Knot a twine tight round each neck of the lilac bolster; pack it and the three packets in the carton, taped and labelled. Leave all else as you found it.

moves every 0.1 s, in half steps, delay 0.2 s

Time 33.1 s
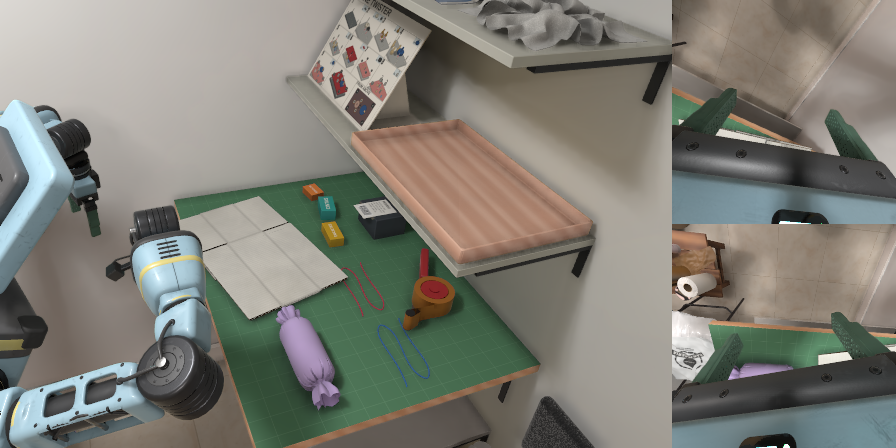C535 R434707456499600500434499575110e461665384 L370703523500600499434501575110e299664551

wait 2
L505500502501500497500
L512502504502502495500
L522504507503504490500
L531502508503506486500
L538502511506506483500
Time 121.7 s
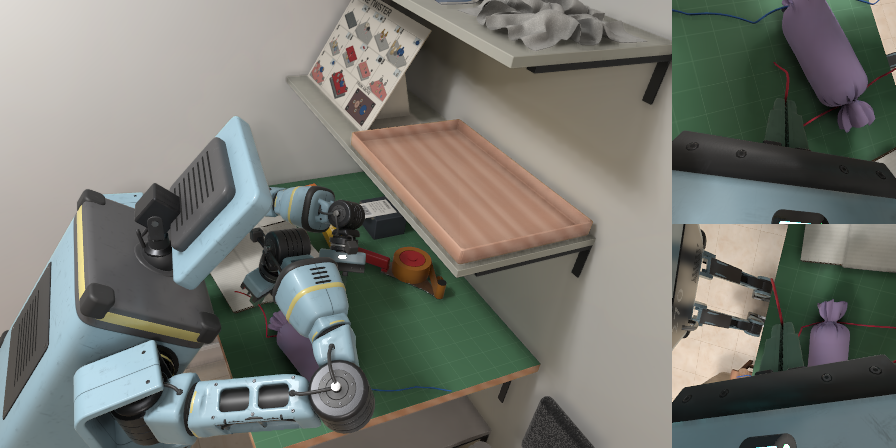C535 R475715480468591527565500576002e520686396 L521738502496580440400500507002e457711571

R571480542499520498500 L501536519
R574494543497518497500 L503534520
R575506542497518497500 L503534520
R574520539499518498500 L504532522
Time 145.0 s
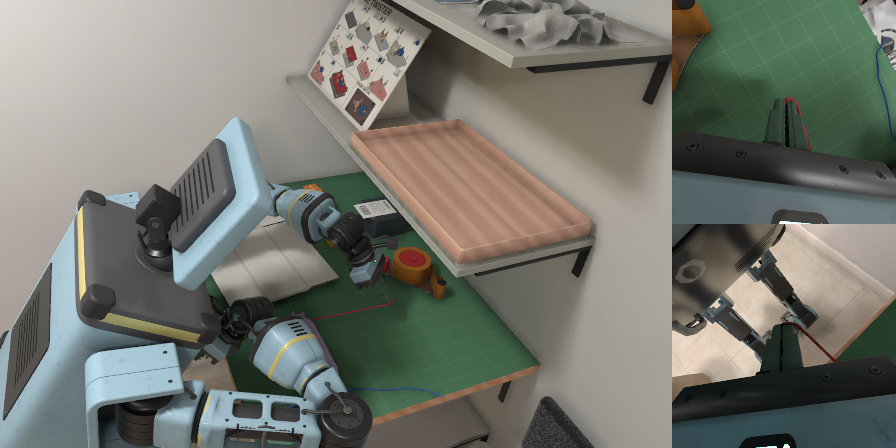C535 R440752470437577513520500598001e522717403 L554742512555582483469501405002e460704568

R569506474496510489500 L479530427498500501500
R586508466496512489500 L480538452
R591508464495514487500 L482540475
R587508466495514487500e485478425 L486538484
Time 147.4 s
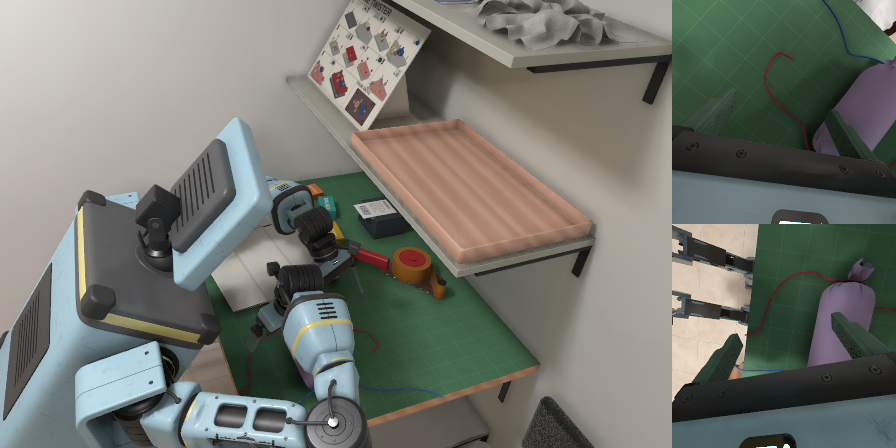C535 R484731470473593525571502570110e519692383 L524739507540586469438501422110e452702578

R522494520494514496500 L429502580501512504500
R524492519494514496500 L431500579501512504500
R524494519494514496500 L430500581503510503500
R524494519493514494500 L430500581503510503500e407498537
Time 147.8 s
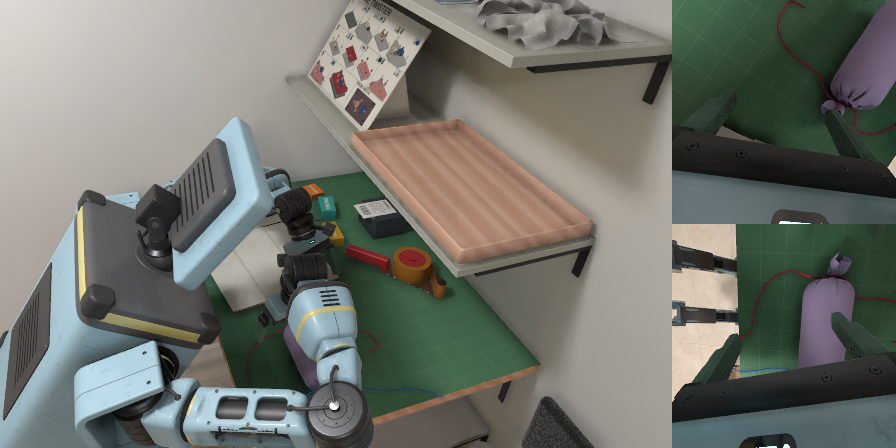C535 R489730475479595523578502562110e519689387 L509739524536587467431501427110e434704591

R522494520493514494500 L431500579503512501500
R522494520494514496500 L431500579501512502500
R524494519494514496500 L431500579501512504500
R524494519494514496500 L431500579503512503500
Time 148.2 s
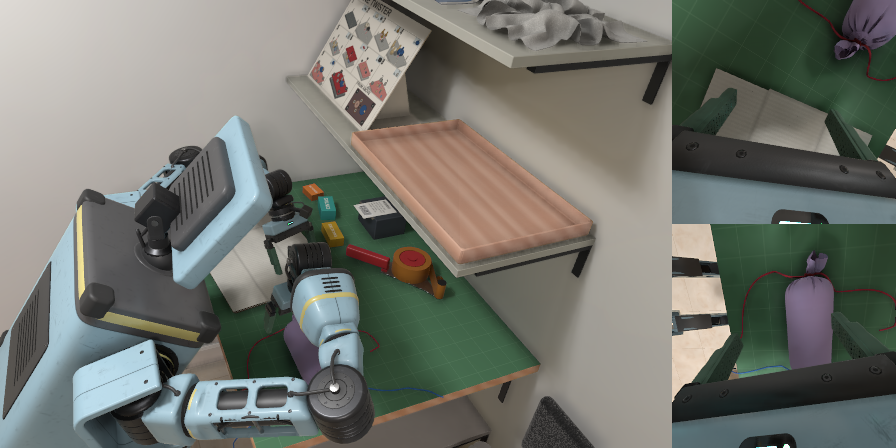C535 R494728479485597520584502553110e519686392 L493739542532588466425501434110e413705600

R522494520494514496500 L431500579503510503500
R524492519493514494500 L430500581503510503500
R524492519493514494500e494480524 L432498581503512503500
R522494520494514496500e494482524 L434498576501512504500
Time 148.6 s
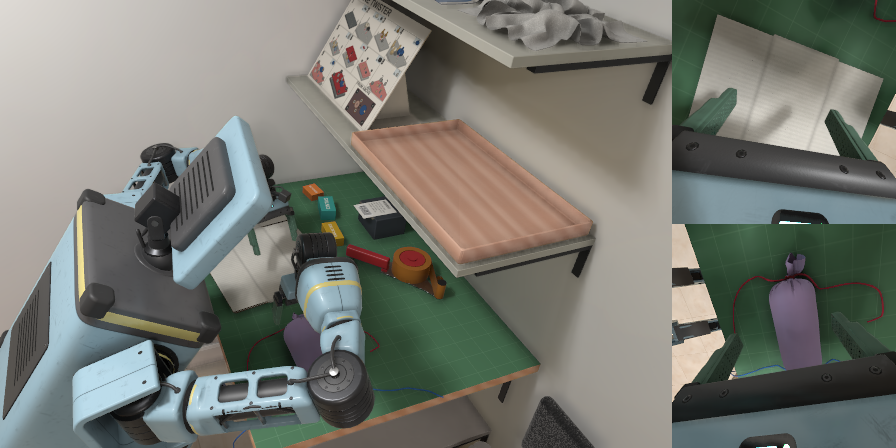C535 R500727483490598517590502544110e519683398 L478739559527589465420501440110e393706602

R519494516496512495500e495486521 L438498570501510504500
R515496512497510497500 L454500553503506501500
R511498507497506499500 L471502532503504501500
R506500504 L488500515
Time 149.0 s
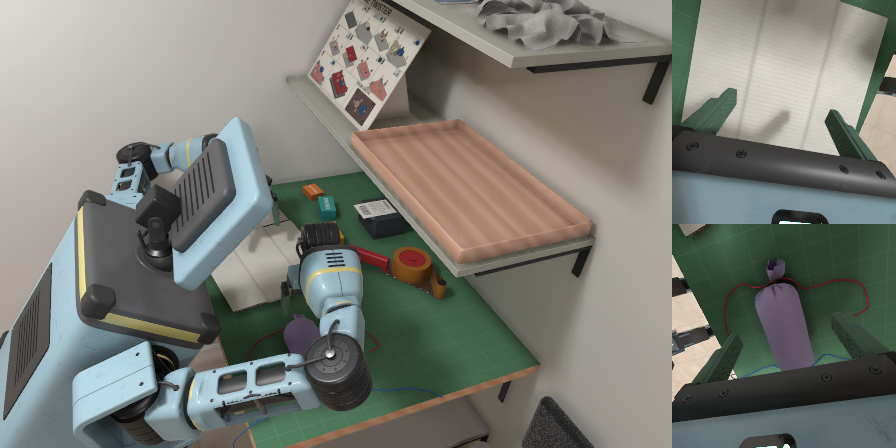C535 R504726487495599514594500535110e518680403 L464738576523590464415500447110e377705601

hold
L500500500
hold
R499502498499500498500 L500502500
R500512489495498498500 L500510504506500504500
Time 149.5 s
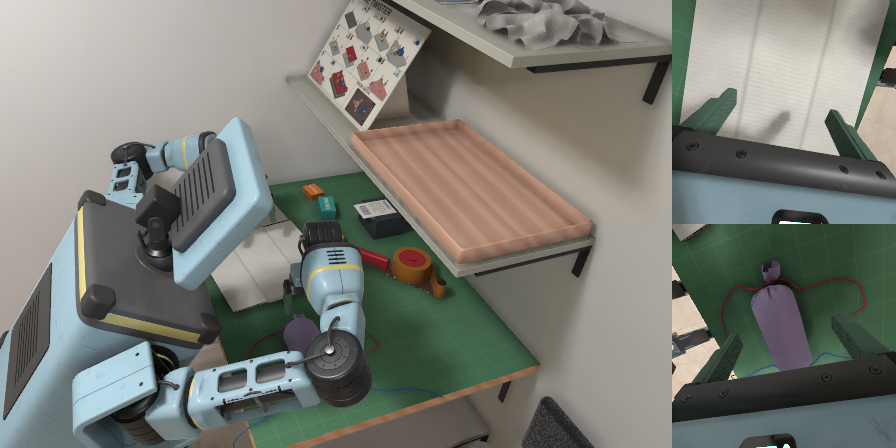C535 R505726488495599513594500533110e518679405 L461738578522591464415500448110e373705600

R502526476492496496500 L495520510514500510500
R502550459485492495500 L491538516525502516500
R500570447480488492500 L487552524535502521500
R501576461487492494500 L486560526541500523500
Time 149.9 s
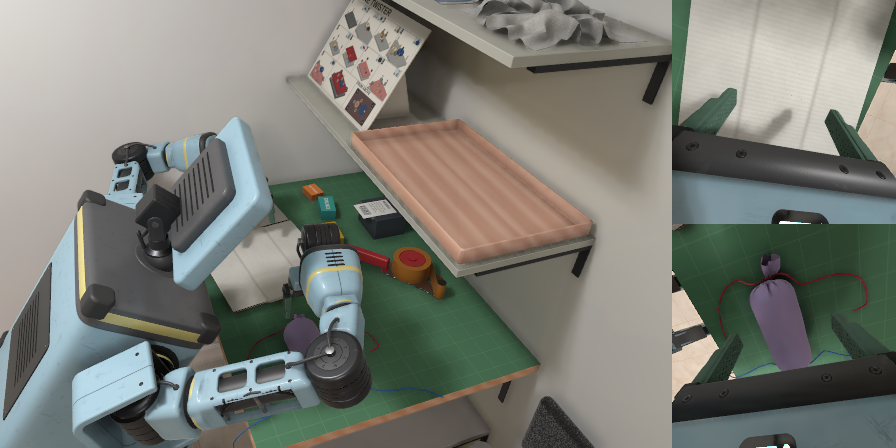C535 R505728485497599510594500535110e518680404 L460740580519593469415500448110e374705600

R500574483495496498500e508528497 L487558524538500522500
R500572496497500499500e508528504 L491550516525500514500e521500505
R502568499e507530506 L496538508e502500499
R500550500 L499524503
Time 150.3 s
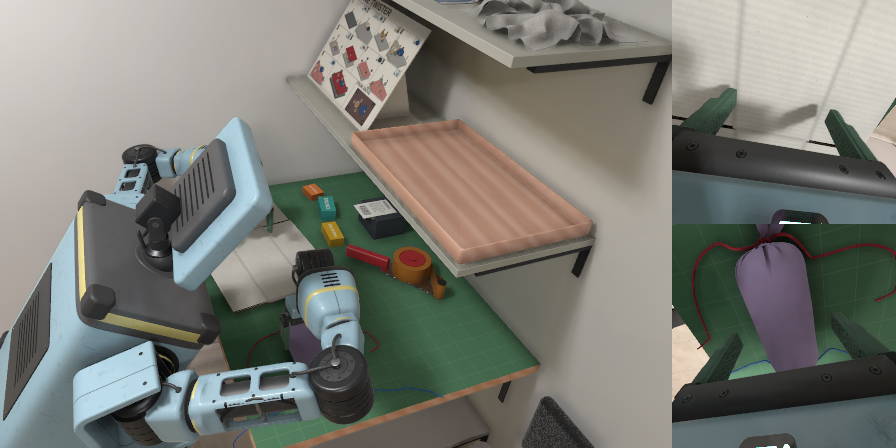C535 R505744477500600501591500540110e520686402 L458753585502600496414500448110e381707601

R500532500500500500497 L499516498
R500514500 L500514500
R500504500500500500497
hold
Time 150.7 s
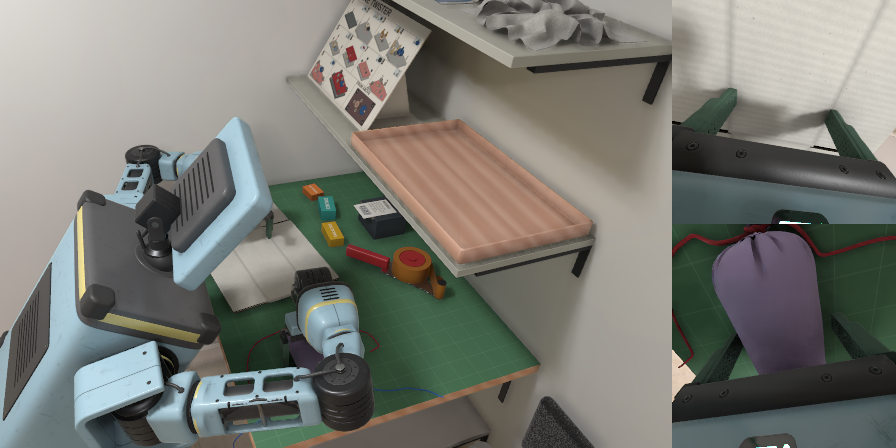C535 R505755477500600500592500540107e521691402 L457758586500600500414500448110e382707601

R501500502500500500497
hold
R501500502500500500497
hold
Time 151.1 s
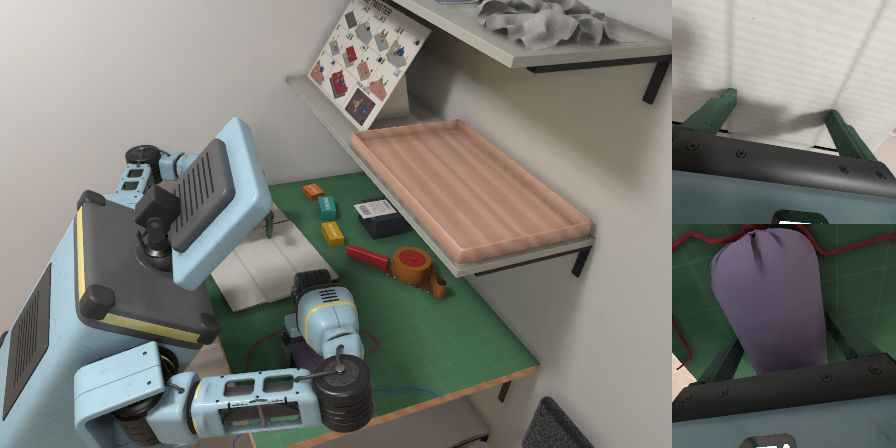C535 R505756477500600500592500540101e521691402 L457758586500600500414500448110e382707601

R501500502500500500497
hold
R501500502500500500497
hold
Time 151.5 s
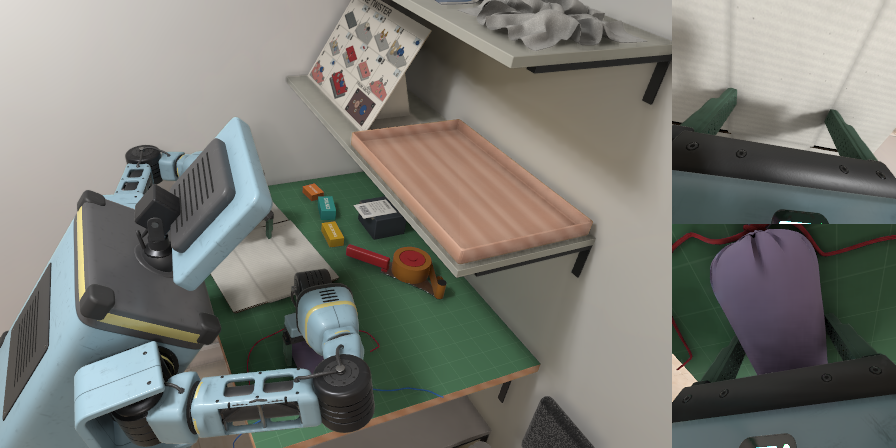C535 R505756477500600500592499540095e521691402 L457758586500600500414500448110e382707601

R501500502500500500497
hold
R501500502500500500497
hold
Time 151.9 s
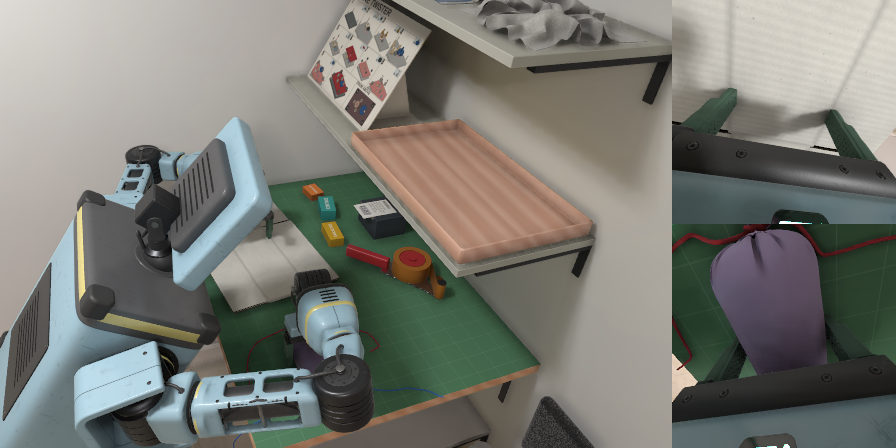C535 R505756477501600500592499540089e521691402 L457758586500600500414500448110e382707601

R500500500498500501497
hold
R503502501500500500497
hold
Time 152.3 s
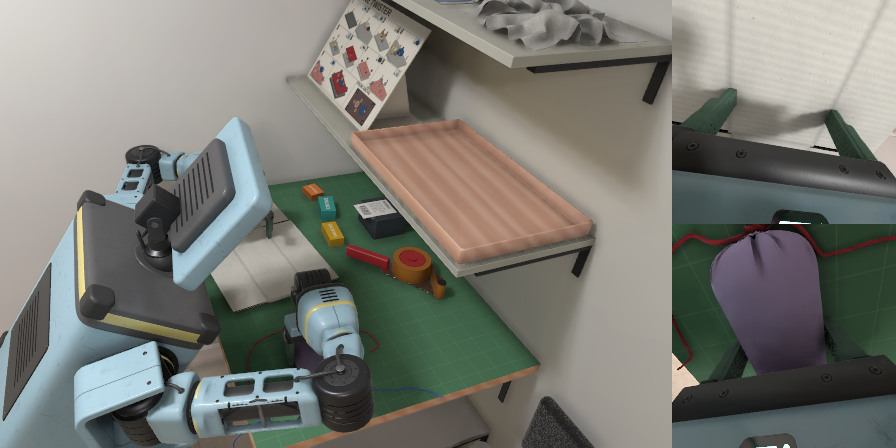C535 R505756477500600500592500540083e521691403 L457758586500600500414500448110e382707601

R501500502500500500497
hold
R501500502500500500497
hold
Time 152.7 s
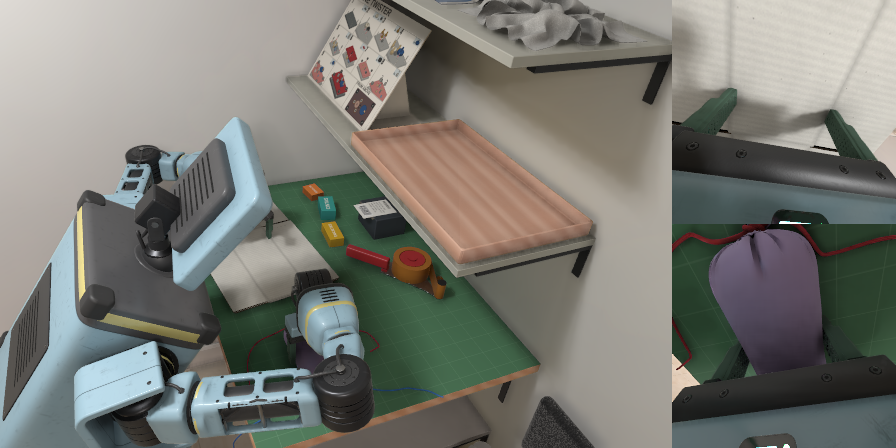C535 R505756477500600500592500540077e521691403 L457758586500600500414500448110e382707601

R500502500500500500497
hold
R501500502500500500497
hold
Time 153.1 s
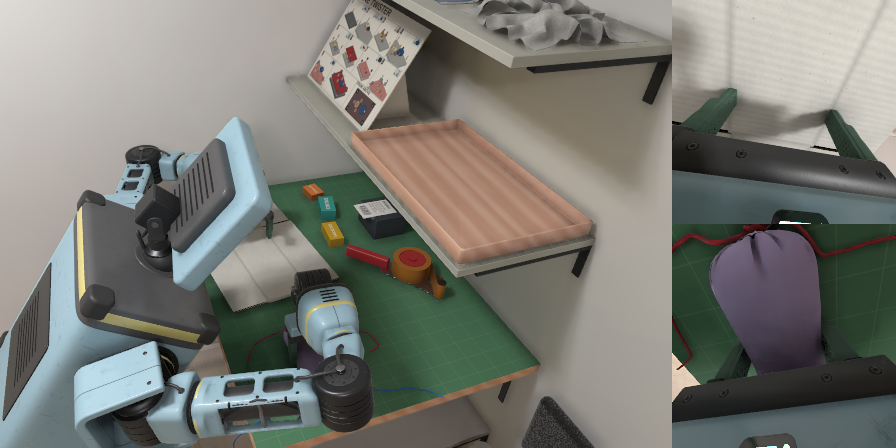C535 R505756477501600500592499540072e521691402 L457758586500600500414500448110e382707601

R501500502500500500497
hold
R500502500500500500497
hold
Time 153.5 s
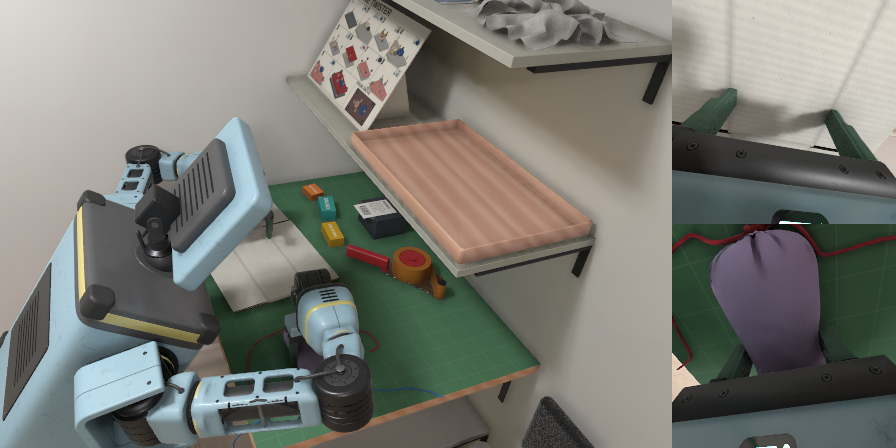C535 R505756477501600500592499540068e521691402 L457758586500600500414500448110e382707601

R501500502498500501497
hold
R503500501500500500497
hold
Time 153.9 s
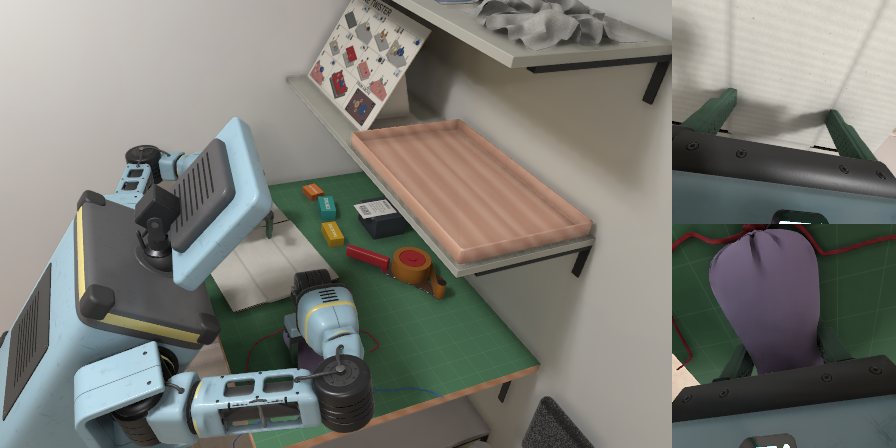C535 R505756477500600500592500540064e521691403 L457758586500600500414500448110e382707601

R501502502500500500497
hold
R501500502500500500497
R500500500
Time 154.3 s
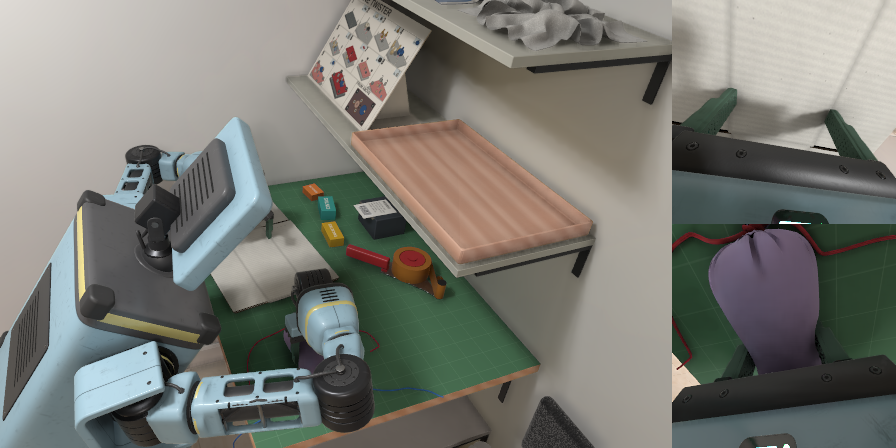C535 R505756477500600500592500540061e521691403 L457758586500600500414500448110e382707601

R500500500500500500497
hold
R501502502500500500497
hold
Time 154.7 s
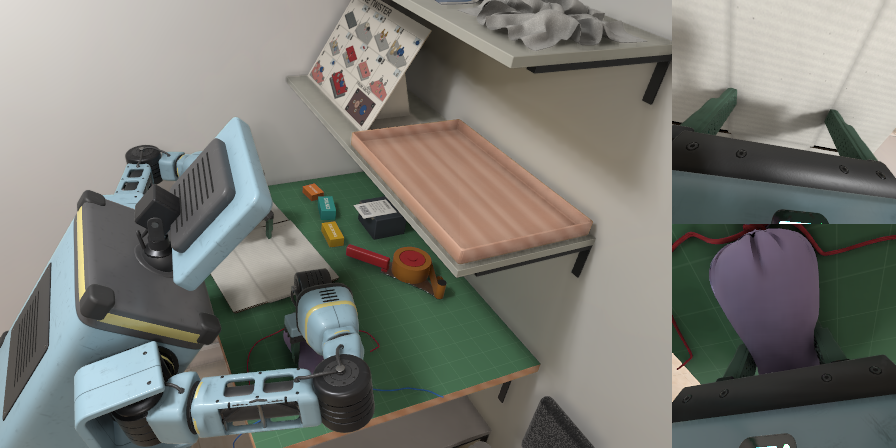C535 R505756477501600500592499540058e521691402 L457758586500600500414500448110e382707601

hold
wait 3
R503502503
hold
hold
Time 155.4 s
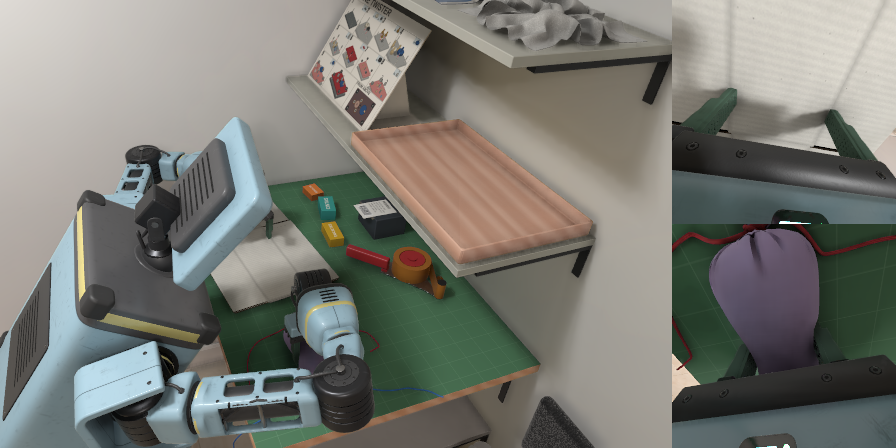C535 R505756477501600500592499540056e521691402 L457758586500600500414500448110e382707601

hold
R508490505
R521480509
R540468515500500500497 L501512497
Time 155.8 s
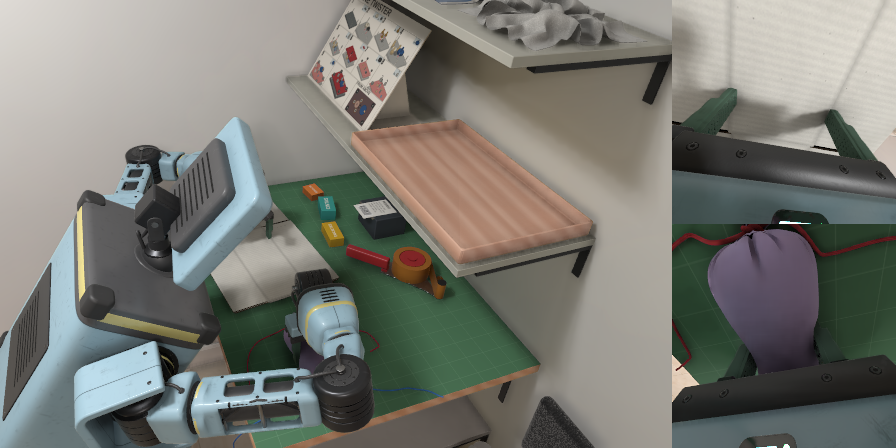C535 R506756477500600500592500540056e521691403 L457758586500600500414500448110e382707601

R559462521 L504512492
R578472520 L514512474500502500500
R587490517 L522512451499504498500
R592500513e500504517 L528512438499506498500
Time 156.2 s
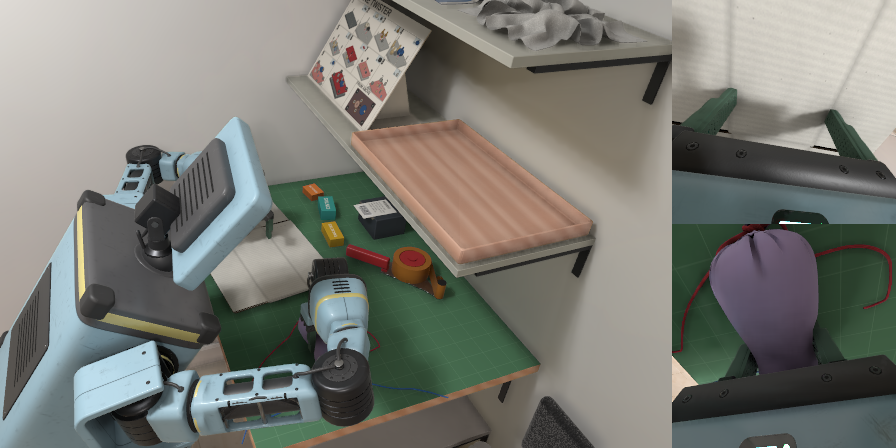C535 R516749481501600500592499540055e521689404 L457758585499600500414500448110e382707602

R592500513500500500500 L530512436499506498500
R590502514 L533512432499506498500
R590506514 L536512429497508499500
R590508512 L537512422497508499500e569502496
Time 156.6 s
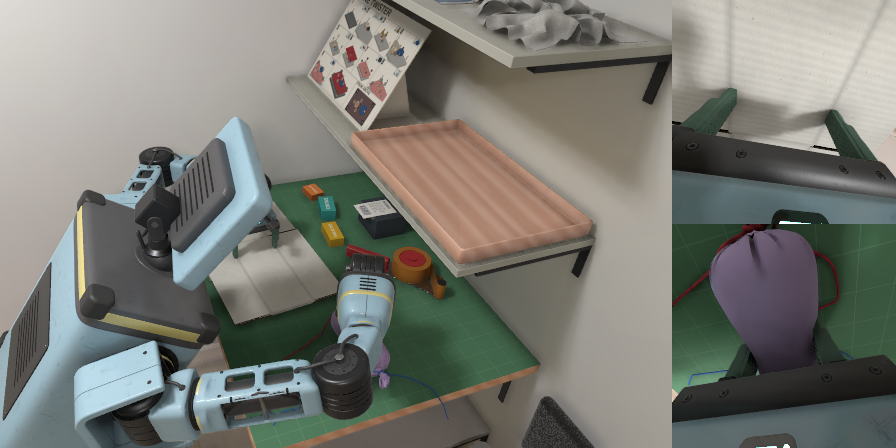C535 R536748484500600500592500540055e521691408 L463758573499600501412500452110e391708602

R585510511 L538512418499508498500
R565520508 L538512418499508498500
R543526506 L537512422497506499500
R520528503 L528512438497506499500
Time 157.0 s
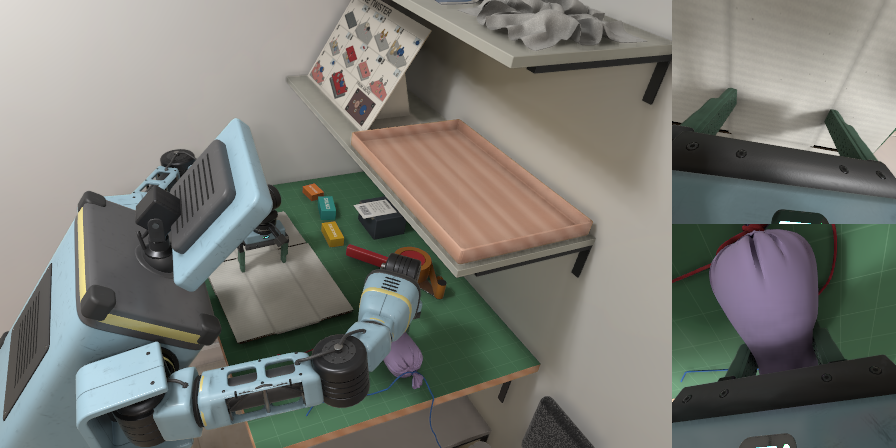C535 R554750487500600500592500540055e520695417 L471758558499600501410500457110e406709601

R507522502500500500540 L518512457
R501512502500500500540 L510512475
R501504502500500500540
R500500500500500500538
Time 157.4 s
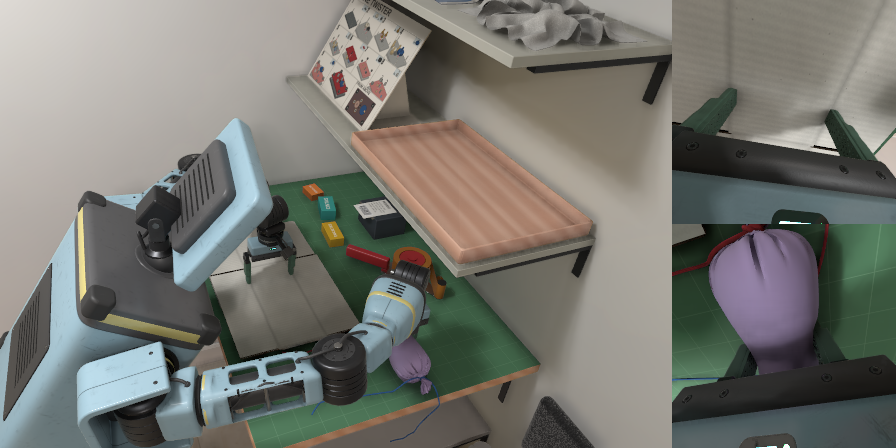C535 R558755487500600500592500540065e520698421 L476758547499600501408500460110e418710598

hold
R502500499
hold
hold
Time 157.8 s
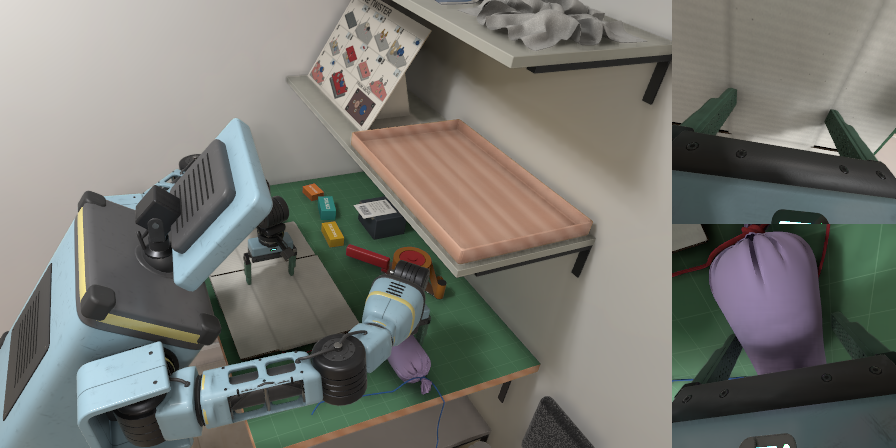C535 R558755488500600500592500540110e520698421 L476758547499600500408500460110e419710598

hold
hold
hold
R502488499510500503500 L501498497
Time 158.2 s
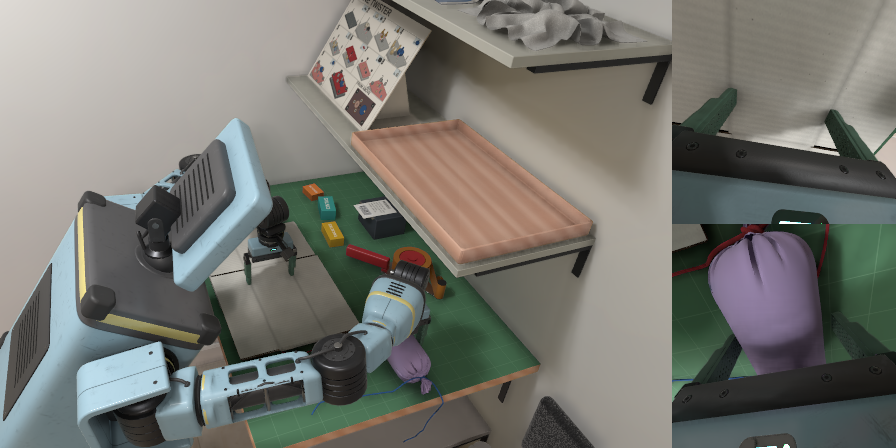C535 R558755488500600500592500540110e520698421 L476758547499600500408500460110e419710598

R502472499521500509500 L500482500
R502444499539500518500 L498450511499496498500
R494426500551496522500e510496428 L493430528498486501500
R471430490539480520500 L491446557494462502500e455472512
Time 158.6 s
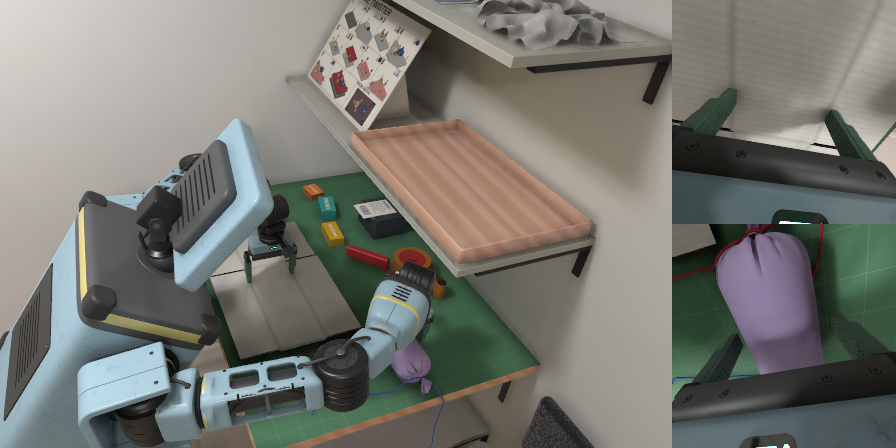C535 R558751488495599511592500540110e521698417 L476755547500600500408500460110e419709598

R443450485521462511500 L492474582492440503500
R421474482501462504500 L493492596491428503500
R411494479485478499480 L493504601491424503500
R426498485478518499500 L494506600491422503500
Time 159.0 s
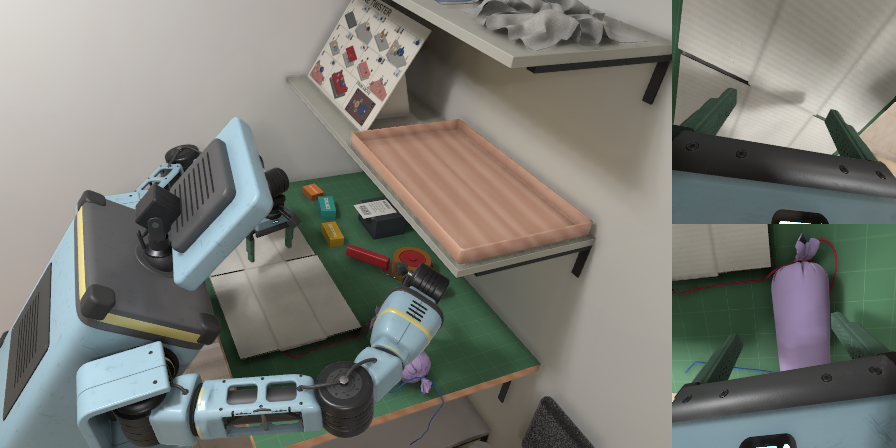C535 R550738485479593532583499556110e522697403 L475745561499600495427496432110e410704600

R447502494478556504500 L494506598491422503500
R463502499481574505500 L494506598491422503500
R471502502483578506500 L494506598492424503500
R478500504487578505500 L494506594493428505500
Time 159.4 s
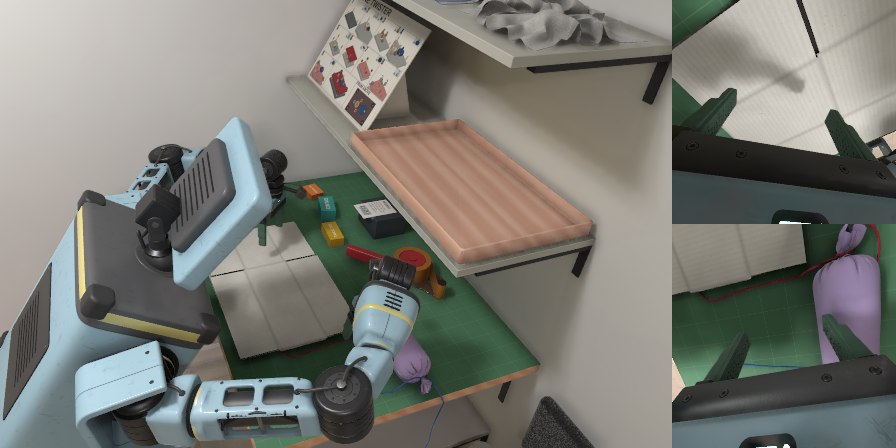C535 R535737483483596521593508537090e521693398 L473746583501599488478488403110e398706602

R481502505487578505500e494474502 L495506585493434505500
R482502504487578505500e493466509 L496504563494450502500
R482502504487578505500e493468515 L497502539498468501500
R482500504487578505500e494476519 L500500517500486500500
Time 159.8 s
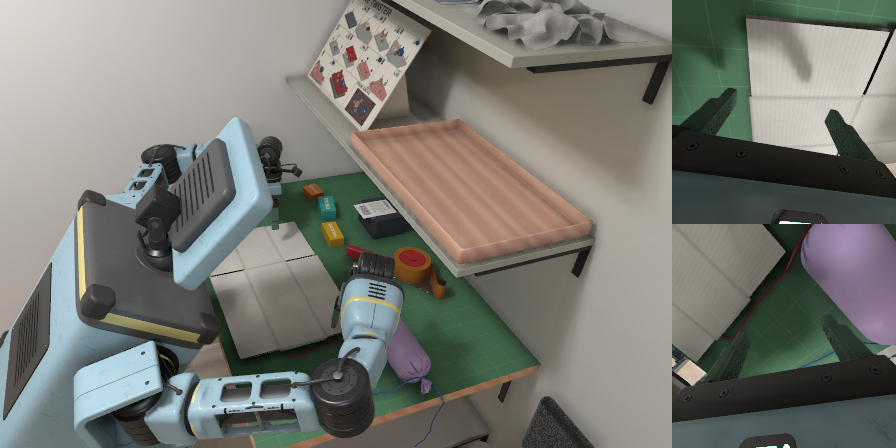C535 R530738483491598518597513478090e520688397 L472747602506598483530482406110e393706602

R482500504487578505500e494480519 L501500504
R484500504487574505500e492476520
R484502504489566504500
R489500504492550501500
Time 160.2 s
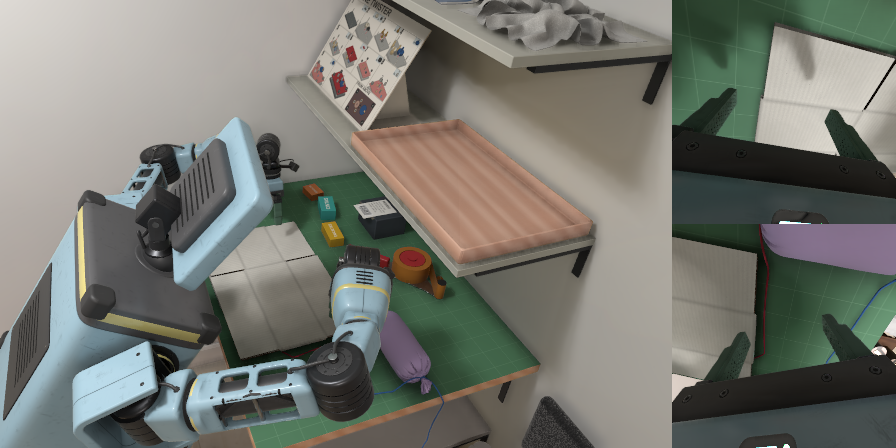C535 R526738484496599511568511427090e519682401 L471747606507598483539482410110e392707602

R492500503494532500500
R498500501496516501500
hold
hold
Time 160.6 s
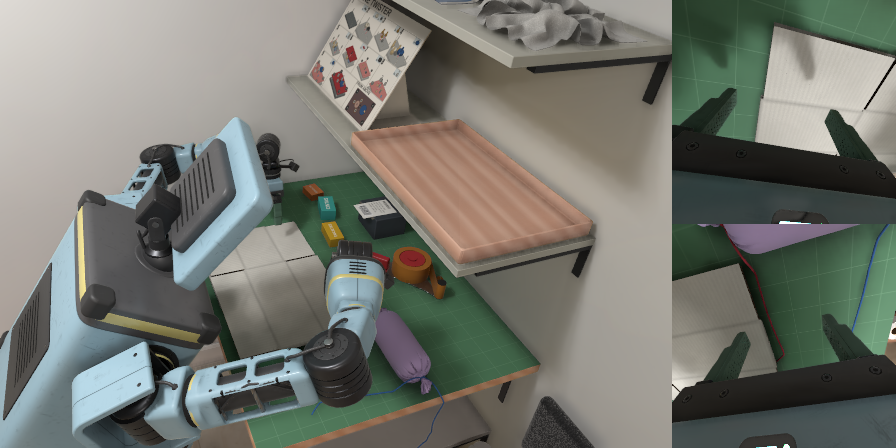C535 R524738485498600506540507409090e518678405 L471747606507598484539482410110e392707602

hold
hold
hold
R499500498
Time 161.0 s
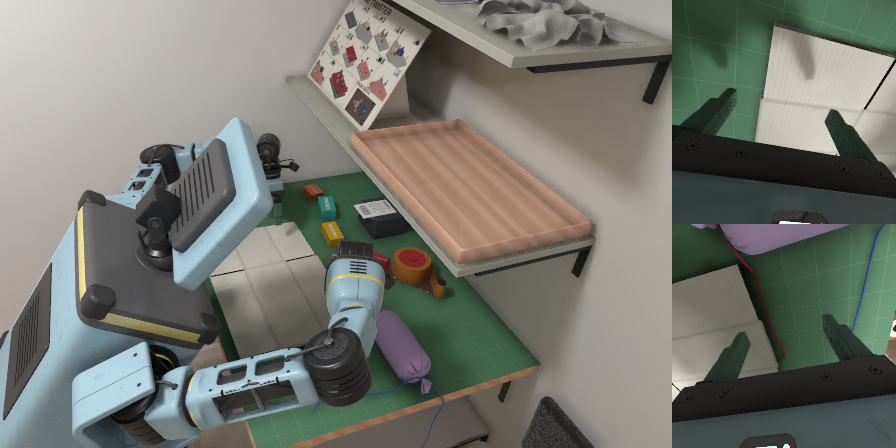C535 R524738485497600506539507408090e518678405 L471747606507598484539482410110e392707602

hold
hold
hold
B496499501
B484497505
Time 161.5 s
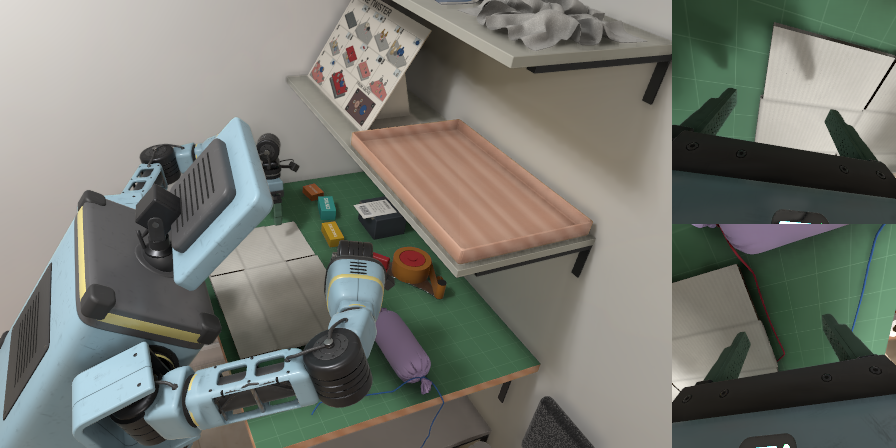C535 R524738485497600506539507408090e518678405 L471747606507598484539482410110e392707602

B469493509
B459491511
B460492511
B472494508
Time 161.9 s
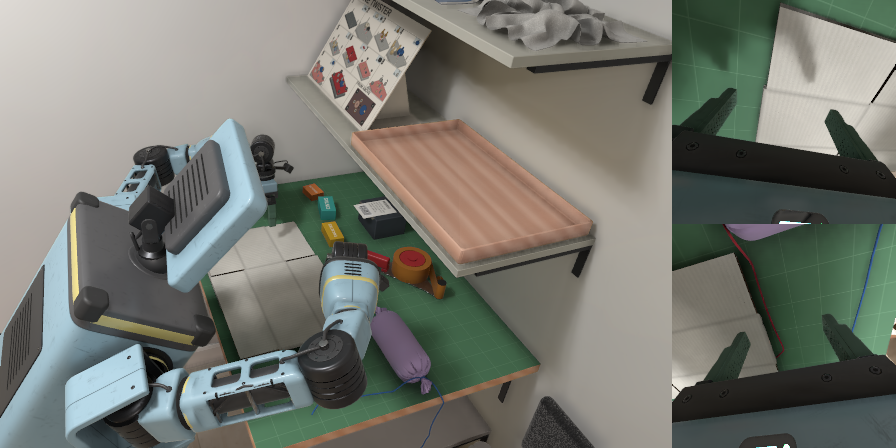C535 R519738483497600506541506409090e513678403 L464748604507598483540482410110e385707598

B489497503
hold
R505504502
hold
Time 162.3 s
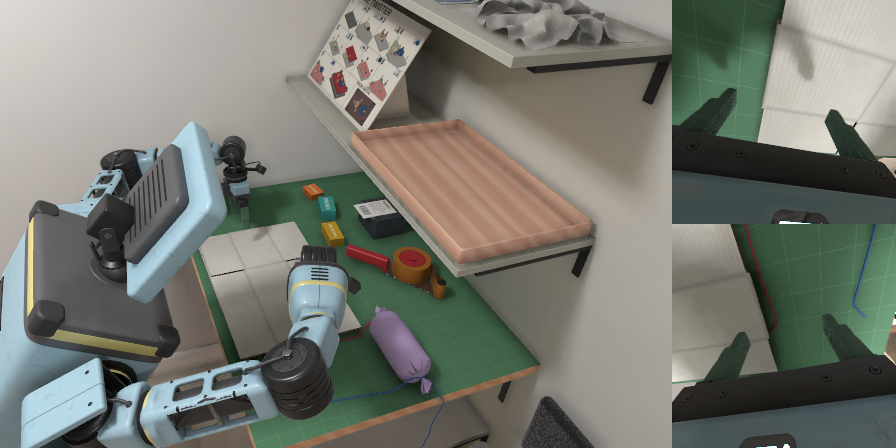C535 R506737478498600506543507410090e503678398 L448747597508598484542482411110e370707591

hold
hold
hold
R501516497 L504506499
